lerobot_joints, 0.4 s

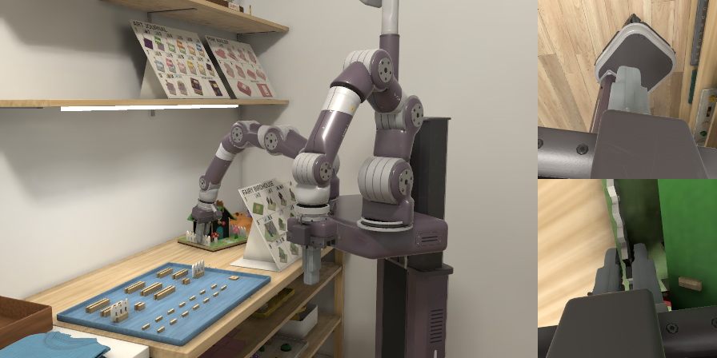R joints 64 67 6 67 1 26 -2, 308 -698 44, 12 -22 -97, -89 -46 0, 14. L joints 25 -19 59 104 0 35 3, 300 299 193, 0 0 -100, 48 -88 0, 0. Torso joints 746. Base. Camera 744 1283 550, -33 -93 -14, -94 34 -1
{"right_j1.pos": 64.2, "right_j2.pos": 66.6, "right_j3.pos": 6.4, "right_j4.pos": 66.8, "right_j5.pos": 1.0, "right_j6.pos": 25.7, "right_j7.pos": -2.5, "right_grip.pos": 15, "left_j1.pos": 25.2, "left_j2.pos": -18.9, "left_j3.pos": 59.5, "left_j4.pos": 103.9, "left_j5.pos": 0.4, "left_j6.pos": 35.5, "left_j7.pos": 3.3, "left_grip.pos": 0, "t1.pos": 745.5, "forward.pos": 0.0, "left.pos": 0.0, "turn_left.pos": 0.0}

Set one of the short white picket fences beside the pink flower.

{"right_j1.pos": 64.2, "right_j2.pos": 66.0, "right_j3.pos": 6.6, "right_j4.pos": 67.2, "right_j5.pos": 1.0, "right_j6.pos": 25.7, "right_j7.pos": -2.8, "right_grip.pos": 21, "left_j1.pos": 25.2, "left_j2.pos": -18.9, "left_j3.pos": 59.5, "left_j4.pos": 103.9, "left_j5.pos": 0.4, "left_j6.pos": 35.5, "left_j7.pos": 3.3, "left_grip.pos": 0, "t1.pos": 745.5, "forward.pos": 0.0, "left.pos": 0.0, "turn_left.pos": 0.0}
